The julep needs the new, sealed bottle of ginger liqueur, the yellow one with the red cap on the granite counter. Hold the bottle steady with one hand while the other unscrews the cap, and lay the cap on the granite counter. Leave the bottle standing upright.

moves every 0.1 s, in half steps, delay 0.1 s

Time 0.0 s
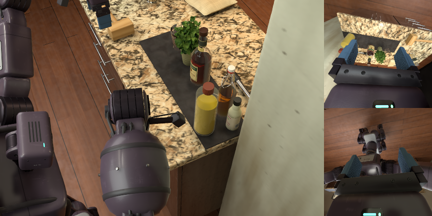C553 R479688357500600501542501409094e483673275 L445684476500600500458500591094e372680499

hold
R502508508502500494500 L508502496500510500500
R505520518506500486500e514510506 L522506493500528500495
R513546540513500474500e520512515 L549514484500550500500
R522572567517500465500 L577526474500570500493
R525588583519498457500 L595530467500582500500
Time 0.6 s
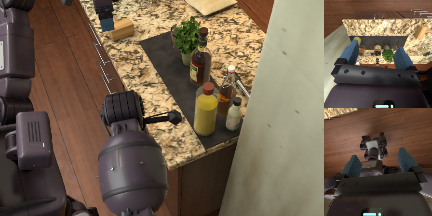C553 R480695363513599507542501409094e485674276 L451686474500600500482500598086e376679498

R523592589521498455500 L599532467500586500496e585492481
R523590589523498455500 L599532465500586500500e587492475
R523588587523498455500 L599532463500586498497e587500475
R527588587521498455500 L599534465500586498500e591510475
R529588589521498457500 L599538467500588500496e589516473
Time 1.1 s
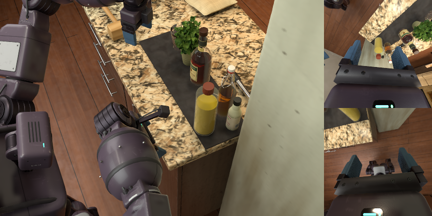C553 R487718385550583525543501410094e491673290 L477694465500600500556500583079e398678493

R529586589521498457500 L599538467500588500500e593518467
R529582587523498455500 L597536465500586498497e589520465
R531580585523498455500 L595538465500586498500e585528459
R535582587521498455500 L597544469500586498496e587532457
R541580589521498455500 L597546469500586498500e584534453
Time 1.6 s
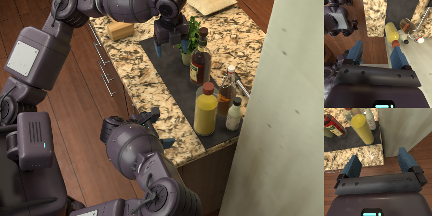C553 R494738406575555537544501410094e499678319 L500703457500600500596500527072e422683484

R541576587523498455500 L591546467500586498497e582536447
R547576584523500455500 L587552467500586500500e578542444
R559574582521500455500e492572620 L591562469500586500496e574546440
R562560574517500461500e479552601 L575564476500586498500e560544452
R554538558513498472500e482538567 L549554482500586498500e541538467
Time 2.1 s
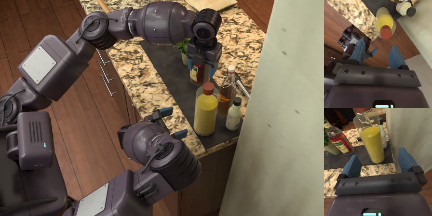C553 R508760430589511545545500411094e501695352 L527719448499600500583501444061e444693470

R543522537507498484500 L526540489500572498500e521528485
R533516521502500494500 L514534494500550498500
R524508511 L508520500500526498500
R508500504 L500506502
L498496498500502500500
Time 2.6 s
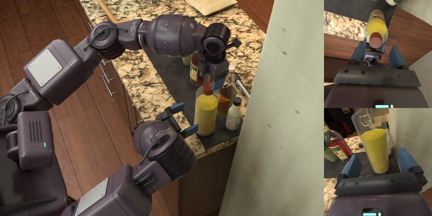C553 R516765438589500545545500411094e499702362 L532727446500600500549500413061e450700466

hold
L502504502
hold
R500498500 L498498500
hold
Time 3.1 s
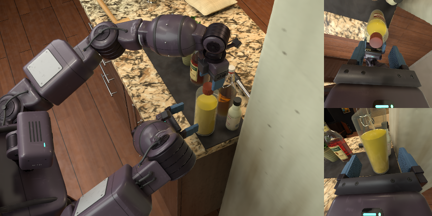C553 R516765438589500545545500411094e499702362 L532727446500600500548500412061e450701466

R500498500
hold
hold
hold
hold
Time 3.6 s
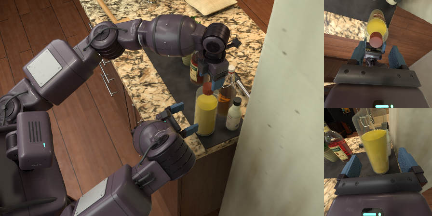C553 R516764438589500545545500411094e499702362 L532727446500600500548500412061e450700466

R514500512 L494506506
R529500525 L490516510500500500496
R551500538 L492534510
R563500542 L496548506500500500494
R563502536 L500552500
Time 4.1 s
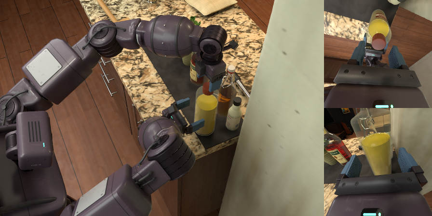C553 R524764444589500545545500411094e499703362 L530732448500600500548500412059e448702470

R551502528 L500542500
R533498517 L498526500
R520498509 L498514500
R510500504 L500506500
hold
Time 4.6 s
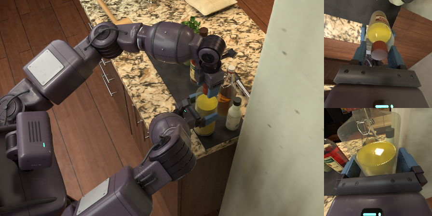C553 R534764449589500545545500411094e500707363 L530740448500600500548500412055e448706473

hold
R500500500500500500460
R500498498500500500460
R500500500500500500460
hold
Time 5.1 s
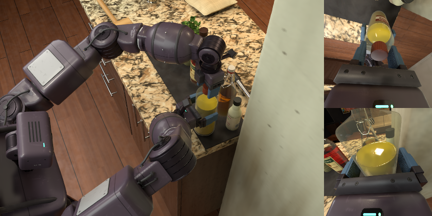C553 R534764449589500545545500411087e500707363 L530740448500600500548500412055e448707473

R500502500500500500460
R500502500500500500490
R500502500500500500490
R500502500500500500490
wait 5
L500500500500500500493
hold
hold
hold
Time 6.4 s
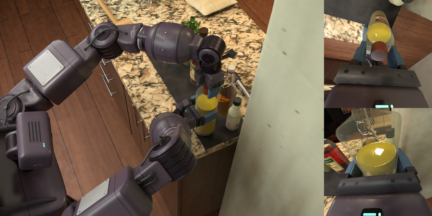C553 R534764449589500545545500411079e500707363 L530740448500600500548500412055e448707473

hold
hold
L502500502500500500460
L502500502500500500460
L500500504500498500463
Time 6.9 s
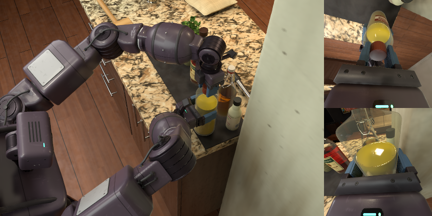C553 R534764450589500545545499411079e500707364 L530740447500600500548500412037e448707473

hold
L500500504500476500500e496490500
R500502498 L500500504500434500500
L500500502500398500500
L500500504500382500500e496488498
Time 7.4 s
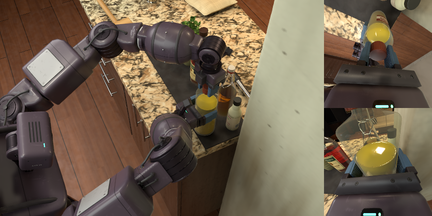C553 R534764450587500549549499413079e500707363 L531740447500600500569500427036e448705472

L498500504500382500500
L498500504500386502500e496484496
L500500504502388502500
L500500504502388502500
L498500504502390502500e496486494
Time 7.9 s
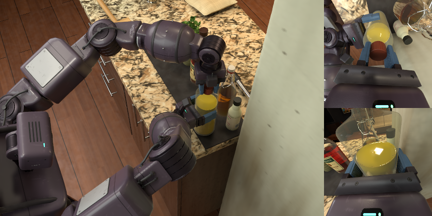C553 R534764450589500546546499411079e500707364 L531740447501600499598500520036e447702471

L498500506502390502500
L498500504502390502500
L498500504502390504500e498484492
R502502498 L498500504502390504500
L496500504502390504500
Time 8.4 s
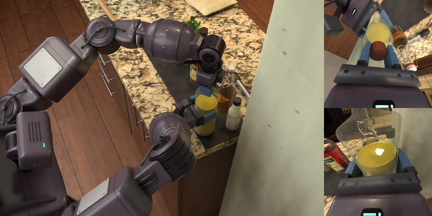C553 R534764450589500546546499411079e500707364 L531740447501600499538500592036e447699470

L496500504502390504500e496484490
L496500504500390504500
L496500502500390504500e498482488
L496500502500390504500
L496500502500390504500
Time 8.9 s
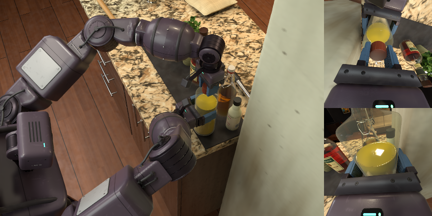C553 R534764450589500546546499411079e500707364 L531739448502600500445501583036e446695468

L496500502500390504500e501482484
L496500502500390504500
L496500500500390504500
L498500500500390504500e501486484
L498500500498388504500
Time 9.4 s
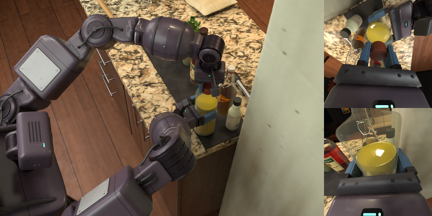C553 R534764450589500545545499411079e500707364 L531739448501600500400501501036e445691466

L498500500500390502500e499482482
L498500502498390502500
L498500502498412502512
L498500502498454502500
hold
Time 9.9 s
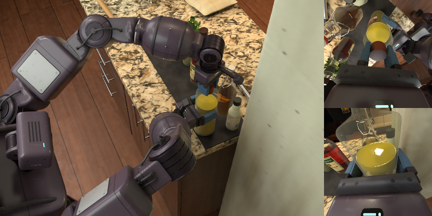C553 R534764450589500545545499411079e500707364 L531739448501600500435501424036e445687462

hold
hold
hold
L500502498500522500500
L500502498500560500500e504506504
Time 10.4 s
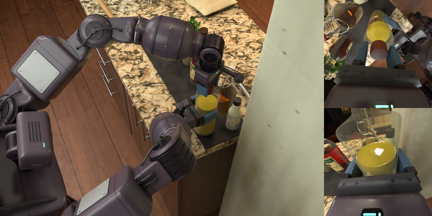C553 R534764450589500545545500411079e500707363 L530739448500600500435500424048e445687462

L500500500500590500500
L502500500500600500500
L500500500500600500500e502514512
L500500500500600500500
L500498498498602500500e504512508
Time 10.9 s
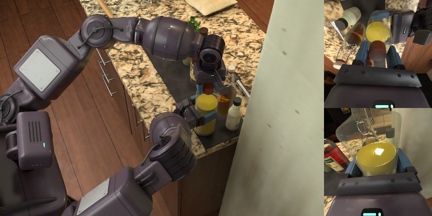C553 R534764449589500545545500411079e500707363 L530739448500600500400500494048e445690465

L502502500498602500500
L502502500500580500500
L500502500500540500500
hold
L500500500500500500500
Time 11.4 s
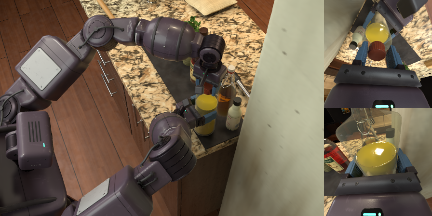C553 R534764450589500545545500411079e500707363 L530739448500600500417500555048e446694467

L500500500500500500460
L500500500500500500460
L500500500500500500460
L500502502502500500461
hold
hold
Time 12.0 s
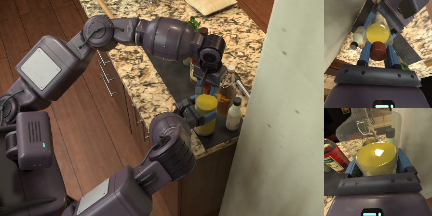C553 R534764450589500545545499411079e500707364 L531739447500600500417500556036e446693467

L498502504500476502500
L498500504500438502500e498488492
L498500504502410500500
L498500502502400502500
L498500504500396502500e498482486
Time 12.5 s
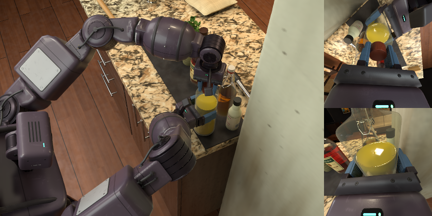C553 R534764450589500545545499411079e500707364 L531739447501600500402501522036e446692466

L498500504502396502500
L498500502502396502500
L498500504502396502500e501484484
L498498504502418502500
L498492502502458502500
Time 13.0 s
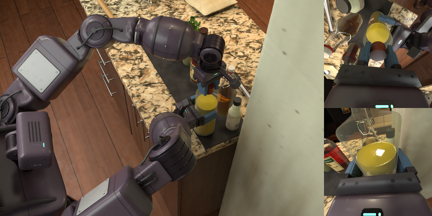C553 R534764450589500545545499411079e500707364 L531739447501600499423500436036e445688462

L500490504
L498494504500498500500
hold
hold
hold
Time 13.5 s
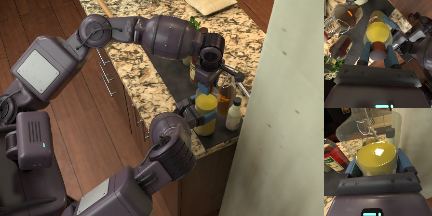C553 R534764450589500545545499411079e500707364 L531738447500600499436500423036e445687461

L500482502
L498466504
L488452510
L471452523
L447464538e451462536
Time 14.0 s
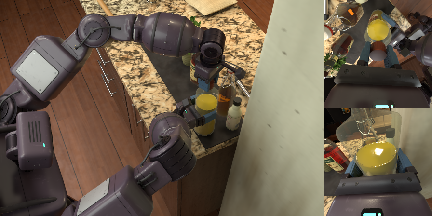C553 R534764449589500545545500411079e500707363 L530732448500600500436500423036e444685461

L426482554e426460558
L414496563e416468567
L412506565e414478569
L414516563e418488565
L414522561e418494561
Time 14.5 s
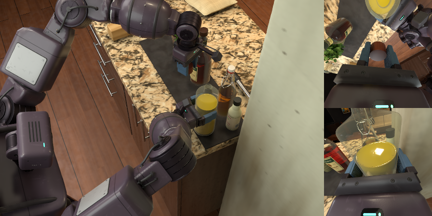C553 R534764450589500545545500411079e500707363 L511728462501600500436500423036e426676475

L416532559
L418540557
L424554556
L432566550e440538556
L449582536e458544549
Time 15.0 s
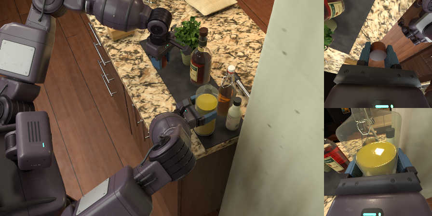C553 R534764450589500545545500411079e500707363 L489737477501600500436500423036e405678491

L465594525e481542535
L484602511e503530518
L494606504
L498608500
L500608500
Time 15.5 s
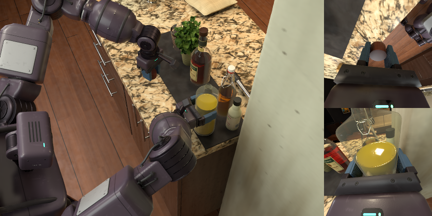C553 R534764450589500545545500411079e500707363 L481762483500600500436500423036e401688499

L500608500e536536505
L500606500e538534501
L498590498
L498572500
L500548500
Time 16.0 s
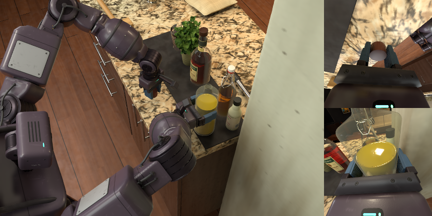C553 R534764450589500545545500411079e500707363 L481789483500600500436500423036e410697500

L500530500
L500520500
L500518500
L502512500
hold
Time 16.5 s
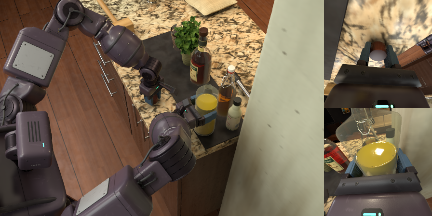C553 R534764450589500545545500411079e500707363 L481798483500600500436500423036e413701501

L500504500
hold
R500502500500500500515 L500504500500500500524
hold
hold
hold
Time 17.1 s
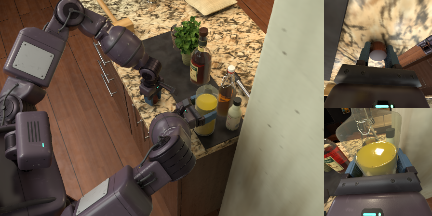C553 R534764450589500545545500411079e500707363 L481798483501600500436500423045e413701501

hold
R500494500
R496496498 L500496500
R488500494 L500486500
R472502485 L500470500
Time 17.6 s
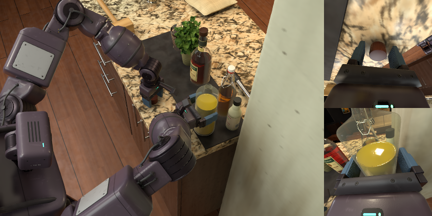C553 R533764449589500545545500411094e500707363 L481798483500600500436500423060e413701501

R441500472 L498434498e476468497
R415498459 L494406496e462456497
R405500453e486474506 L490394496e456454497
R407500455e467462523 L486398494
R429502466e469470525 L486424496500500502500
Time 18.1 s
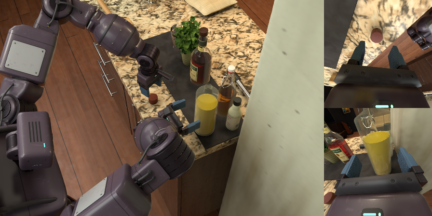C553 R516764440589500546546500411094e498702363 L480777482501600500436501423060e405693500

R455500479e481484515 L490454496
R482504489 L496482498
hold
R498498500
hold
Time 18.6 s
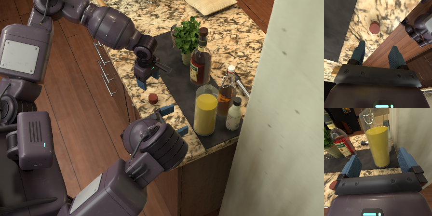C553 R507764436589500546546500411094e494698366 L478768481500600500436500423060e400689500

hold
hold
R502502502
R502504502 L502502500
hold
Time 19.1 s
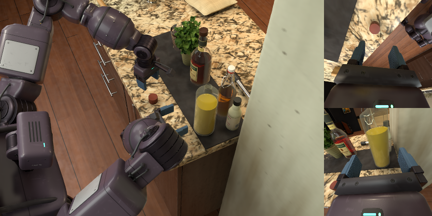C553 R507764436589500545545500411094e494698366 L478768481500600500436500423060e400689500

hold
hold
hold
hold
hold
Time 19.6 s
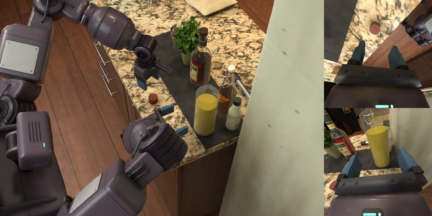C553 R507764436589500545545500411094e494698366 L478768481500600500436500423060e401689500

hold
hold
hold
hold
hold
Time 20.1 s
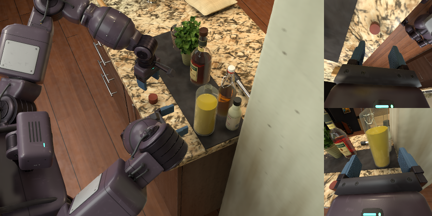C553 R507764436589500545545500411094e494698366 L478769481500600500436500423060e401689500

hold
hold
hold
hold
hold
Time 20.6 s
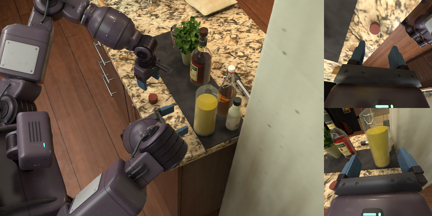C553 R507764436589500545545500411094e494698366 L478769481500600500436500423060e401689500

done
